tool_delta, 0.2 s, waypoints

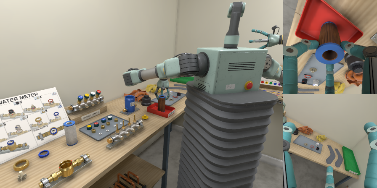R 776 32 1243, -82 7 57, 58 1 82, 142, tips 0 -82 147, 71 41 147, -71 41 147. L 159 447 1222, -2 99 14, -90 4 -43, 51, tips 0 33 146, 30 -17 146, -29 -17 146. Base. Camera 575, 0 33 95, 100 0 0

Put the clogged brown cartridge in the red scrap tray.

R500500500500500500500 L502501507500500500485t500486496i481510493m518509493 B500500500
